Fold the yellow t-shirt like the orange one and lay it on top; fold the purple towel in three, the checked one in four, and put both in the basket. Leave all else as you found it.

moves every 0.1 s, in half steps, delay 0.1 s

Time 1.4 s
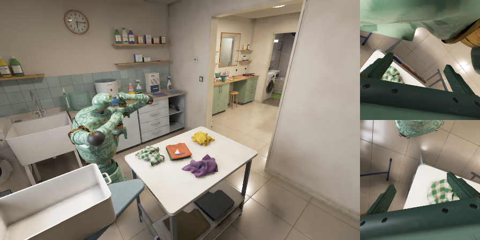C524 R377676541499600501532500595110e370626470 L371653602500600501533500595110e421619649

hold
R500488490496506497500 L510494502499498496500
R502470474491516491500 L530486503498496488500
R504458464488524488500 L542480503497494481500
R504454462486526486500 L544478503495494481500
R504456460486526486500 L546476503495494481500
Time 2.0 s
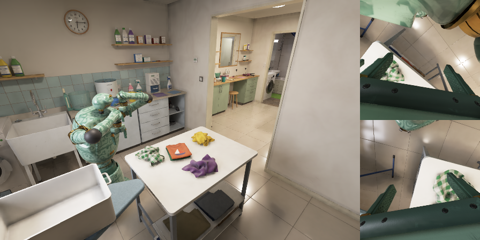C524 R378670536505600494543503590110e367621468 L377650602509600499530499595110e418617654

R504456460486526488500 L548476503495494479500
R504454460486526488500 L546478501495494479500
R504454460486526488500 L544478503497494481500
R504456460486524486500 L546476503497496481500
R502456460486524486500 L546476503495494479500
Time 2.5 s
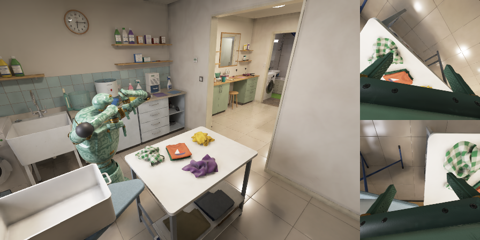C524 R380659525514597479564507577110e358610466 L390645603525597496525498597110e412613663

R502454460486526488500 L546476503495494479500
R502454460486526488500 L546476503495494479500
R502454460486526488500 L546476503495494479500
R503454458484526485500 L544476503495494479500
R502454460484526485500 L544476503495494481500
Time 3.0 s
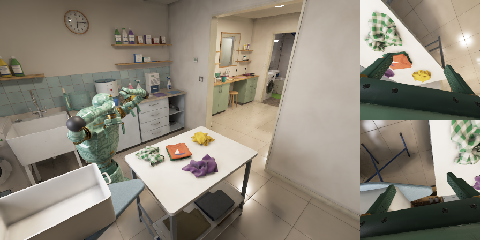C524 R381647514518591464580507559110e348600466 L402639603542591493519498598110e407610669

R502452460486526486500 L546476503495494481500
R502452460486526488500 L546476503497494479500
R500454460486524488500 L544474503497496479500
R500454460484524485500 L544474503495496479500
R500452460484526485500 L546474503495494481500
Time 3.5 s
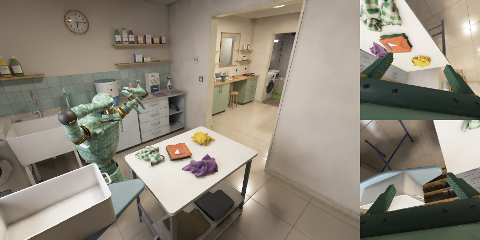C524 R381636504518584448592503538110e338591469 L414633604557582492515499599110e403609673

R498464471489520490500 L534482503496494485500
R498482488 L516490502
hold
R500500500498500500500
hold
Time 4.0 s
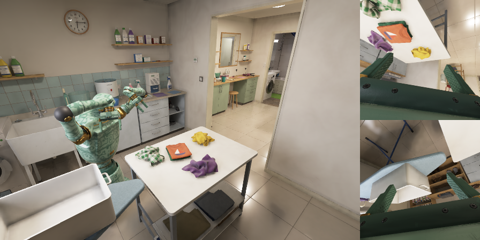C524 R381630499517579441596500528110e332586471 L420630605564577492512500599110e402609675

hold
hold
L496500499
hold
hold
L498498500
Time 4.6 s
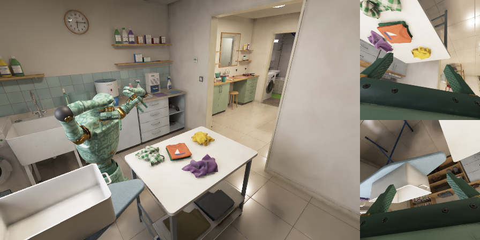C524 R382630499517579441596500528110e332586472 L420630604564577492512500599110e402609675

B500501500
B501504499
B501508497
B502513496
B502517495
B503521493
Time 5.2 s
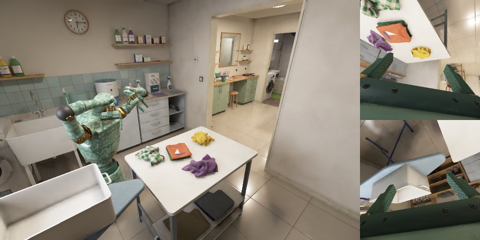C524 R382630501516579441596500527110e332586474 L421630606564577492512500599110e404609677

B503525492
B504529491
B505533490
B506537488
B506541487
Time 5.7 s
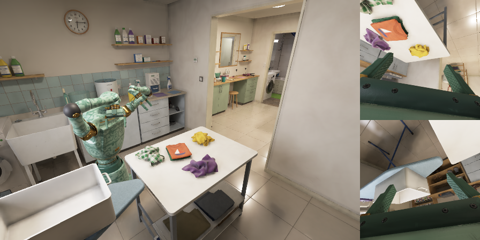C524 R387630512515579440597500524110e336586486 L429630616564577490516500599110e413609686

B506544486
B507547485
B508550484
B508553483
B508556482
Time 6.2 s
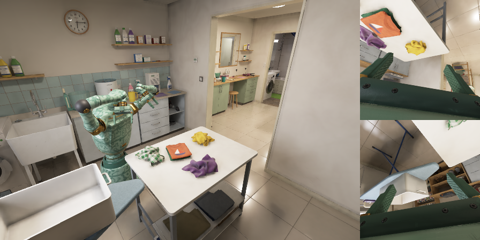C524 R394630529511579439598500518110e342586505 L442630631563577486521500598110e430609701

B509560481
B509562481
B510564480
B510566479
B511568478
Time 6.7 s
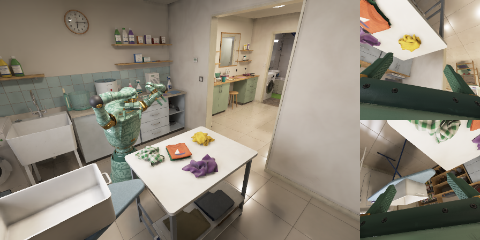C524 R405630549507579439599500512110e351586530 L459630648562577482527500596110e452609720

B511569478
B511570478
B511572477
B511573477
B511573477
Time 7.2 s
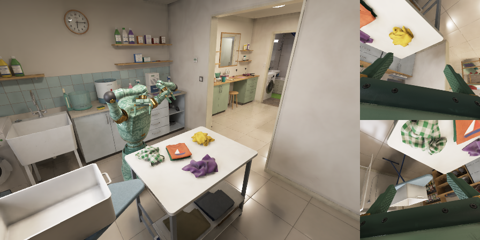C524 R421630576502579438600500503110e365586559 L484630669560577477536500593110e481609739

B511573477
B512574476
B512573476
B511573477
B511572477
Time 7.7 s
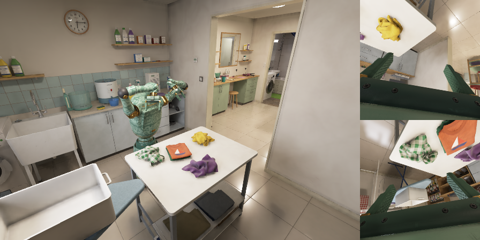C524 R439630600497579438600500495110e381586588 L509630687558577472544500590110e513609758

B511572477
B511571478
B511570478
B510568479
B510565479
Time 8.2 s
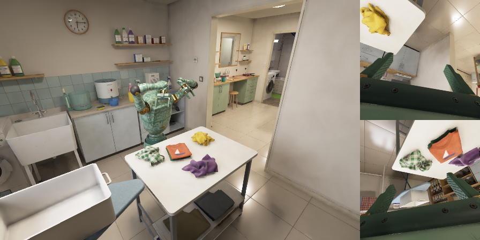C524 R456630620492579439599500487110e400586614 L533630701556577468550500587110e545609773

B510564480
B509561481
B509559481
B509556482
B508554483
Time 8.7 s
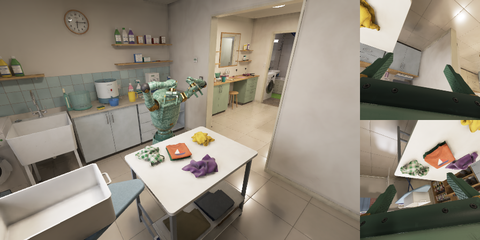C524 R476630639487579440598500479110e418586636 L559630715553577463557500582110e574609784

B507551484
B507547485
B506544486
B506540487
B505537488
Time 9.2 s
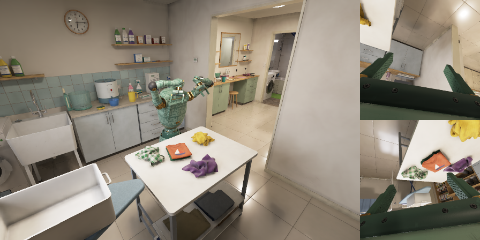C524 R491630652484579441597500474110e433586653 L578630722551577460561500579110e597609791

B505533490
B504529491
B504525492
B503521493
B502517495
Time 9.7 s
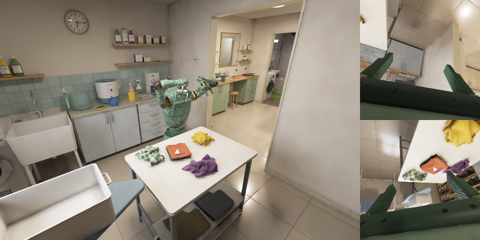C524 R501630659482579441596500471110e443586663 L590630727549577459564500577110e613609795

B502513496
B501508497
B501504499
hold
hold
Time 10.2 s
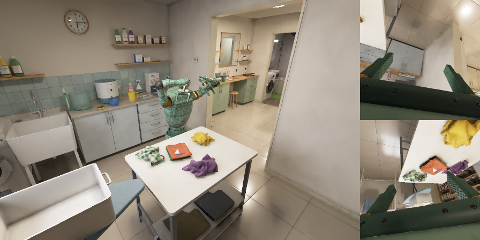C524 R504630661481579441595500470110e447586666 L594630728549577458565500576110e618609796

hold
hold
B500503496
B500508491
B500513484
B500518479
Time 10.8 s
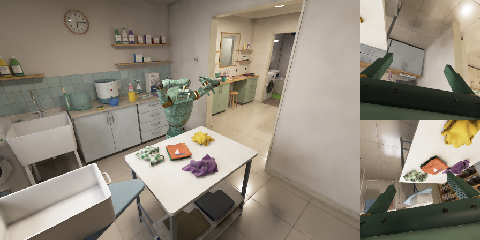C524 R503630662481579442595500469110e447586668 L594630728548577458566500575110e619609796

B500522473
B501527467
B501532461
B501536456
B501540452
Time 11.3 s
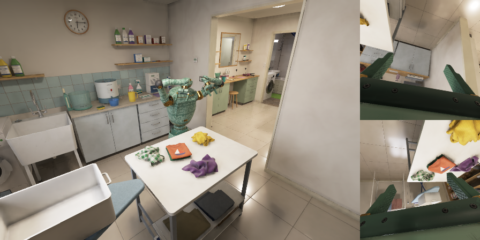C524 R501630669474579444590500457110e446586679 L600630723543577452574500567110e631609788

B502544447
B503547442
B503551437
B503554434
B503557431
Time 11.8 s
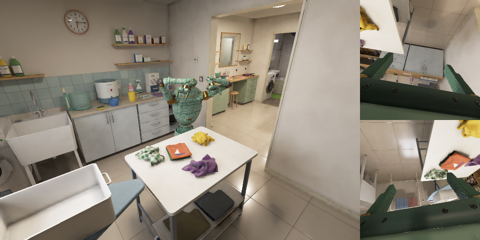C524 R500630680463579451580500440110e448586701 L607630713532577444586500550110e650609771

B503559428
B503561425
B504563423
B505565421
B505565420
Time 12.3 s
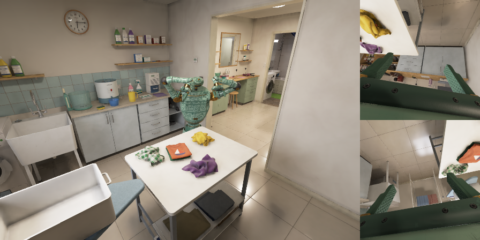C524 R500630694452579461563500422110e456586729 L612629700518577438596500528110e671609744

B504566420
B504567419
B504567419
B505566419
B505565420
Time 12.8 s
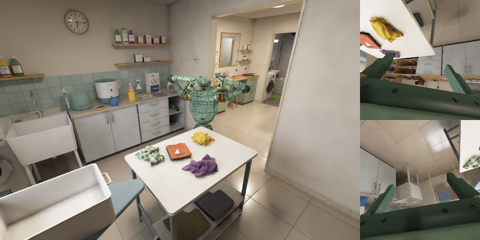C524 R508630711442579479535500406110e474586756 L616630681497577436600500496110e683609708

B504564422
B503562424
B503560426
B504558429
B504556432
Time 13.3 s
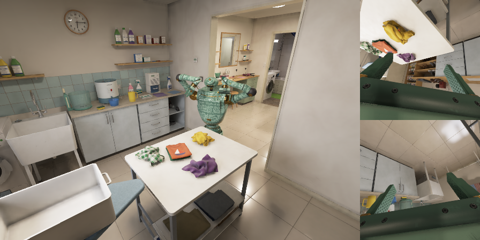C524 R517630724438579495507500400110e498586776 L613629665479577439595500468110e685609671

B503553436
B502550439
B502546444
B502543447
B501539453
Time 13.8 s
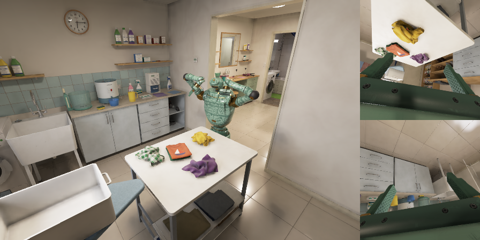C524 R526630731439579508487500401110e521586787 L608629654468577445586500450110e679609642

B501534458
B501530463
B501526468
B500521475
B500516481
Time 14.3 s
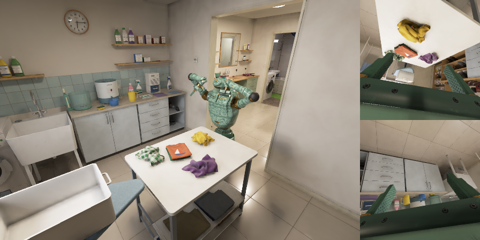C524 R534630735441579518471500404110e537586791 L602630646459577450577500437110e672609624

B500511486
B500506492
B500504497
B502509500
B504519500
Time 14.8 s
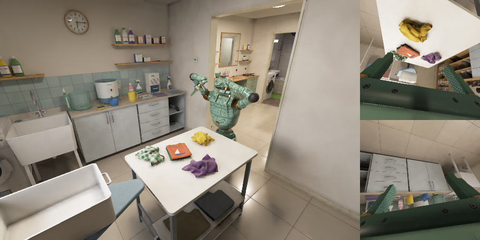C524 R536630735442579520468500405110e542586792 L601630644458577452575500434110e669609619

B507531500
B509541500
B511549500
B513556500
B514562500
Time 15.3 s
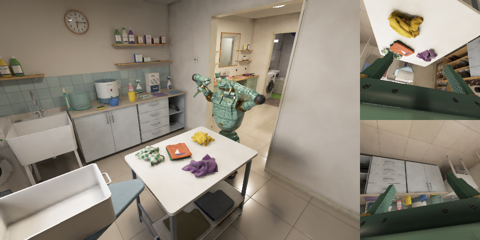C524 R544630717442579520468500405110e549586776 L609629626458577452575500434110e676609603

B515566500
B515568500
B515568500
B515566500
B514561500
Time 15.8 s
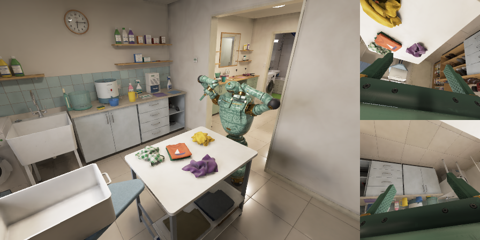C524 R559630684442579520468500405110e563586744 L624630593457577452575500434110e690609571

B512555500
B511548500
B509540500
B507530500
B504519500
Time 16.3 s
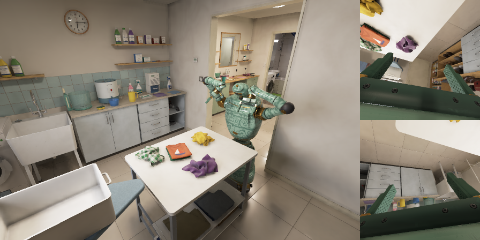C524 R569630660442579520468500405110e574586718 L635630568457577452575500434110e702609545

hold
hold
hold
hold
hold
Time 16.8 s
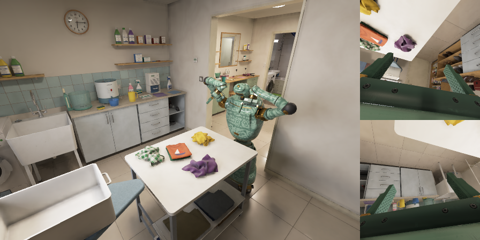C524 R570630658442579520468500405110e576586714 L636630566457577452575500434110e704609541

hold
hold
R502506498501488494500 L494506511505504495500
R505512493504478486500 L489512519508508489500
R504516490505474483500 L484516524510510485500
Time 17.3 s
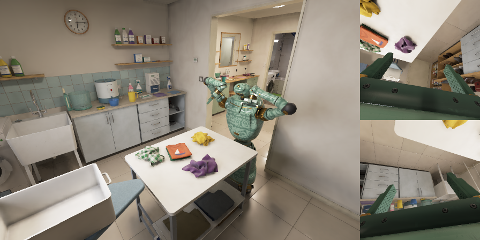C524 R571631657443580517473502404110e576586714 L635630567458579454574500433110e703609540

R504514490505474483500 L484516524510510485500
R507514493505472483500 L484516524510510485500
R507514493503472482500 L484514524510508487500
R505514493503472482500 L486514524512508488500
R505514493505474483500 L486514524512510486500
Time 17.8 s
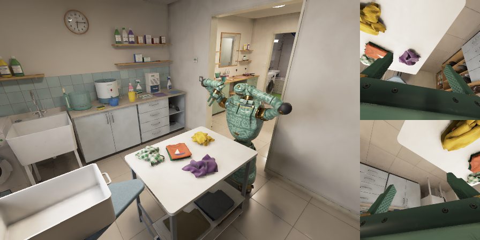C524 R572635654453588507499508400110e570592716 L631635573466587465568497427110e695608541

R507514491504474485500 L486514524510510485500
R507514491504474485500 L486514524510510485500
R507514493503472482500 L486514524510510487500
R507514493503472482500 L486514522510510487500
R507514495505474483500 L486514524512508486500
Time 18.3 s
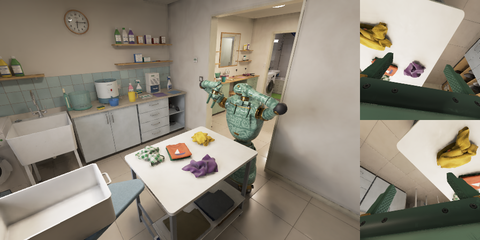C524 R574638652465594502522510403110e566597717 L627638579474593475561496421110e687609541

R505514495505474483500 L486514524512508486500
R507512493504474485500 L486514524510510487500
R507514493504472485500 L486514522510510487500
R509512495505472483500 L488514522510510485500
R507512495503474482500 L486514522510510485500
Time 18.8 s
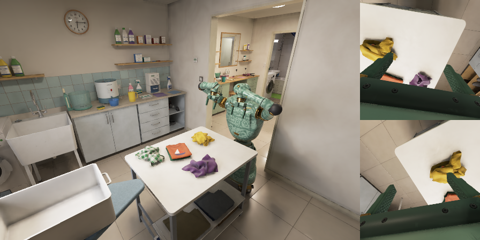C524 R575642650481598499549508413110e562602718 L623642585486598488554497416110e678610542

R507512495503474482500 L486514524510508487500
R507514495504474485500 L486512524510508487500
R507514495504474485500 L488512522512510488500
R507512495504474485500 L489512520510510487500
R505506497502484490500 L494508515507506491500
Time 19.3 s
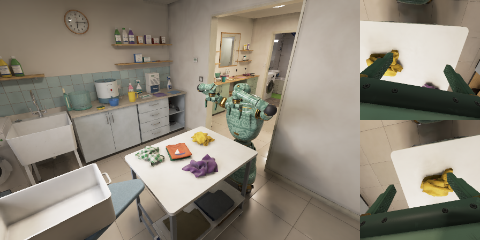C524 R577646649497600499569502427110e559606717 L620646591497600498546500411110e670612544

R502502500501494496500
hold
R502498500
hold
hold
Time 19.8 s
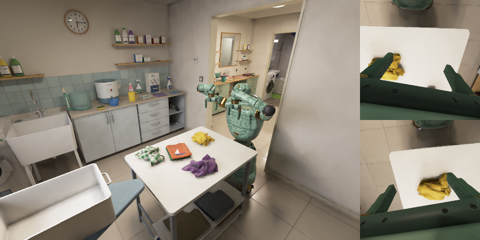C524 R577646649500600500572500431110e558607717 L619646592500600500544500410110e668613544

L477518494500484500493
L451534490500468500487
L439544488500460500500
L439544488498460502493e459534506
L441544489498460502500
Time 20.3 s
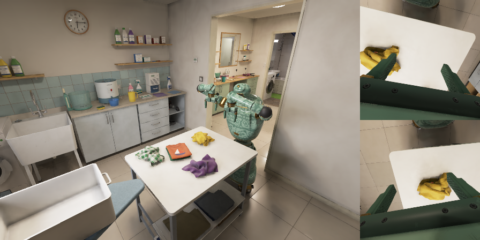C524 R577646649500600500572500431110e558607716 L609653590501600500563500422090e662616545

L441544489500460500494
L441542489500460502500
L441542489500460502493
L439544488500460502500
L439544488500460502493
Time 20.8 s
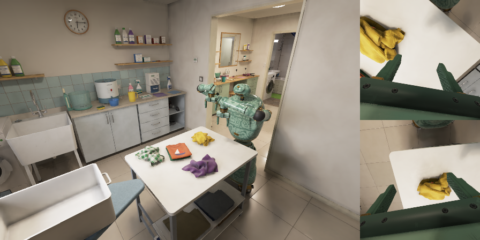C524 R577646649500600500572500431110e558607716 L595664588501600500584500446077e652624548

L441544489500460502500
L441542489500460502494
L441544489500460500500
L439544488500460502493
L439544488500460502500
